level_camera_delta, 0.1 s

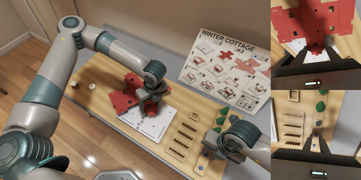R 287 702 132, 0 100 0, 83 0 -55, 29. L 54 689 350, -1 100 0, 89 0 46, 77. Base. Camera 759, -2 84 54, 100 2 0

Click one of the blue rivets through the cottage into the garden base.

R500500500 L542498479500476499494 B500500500
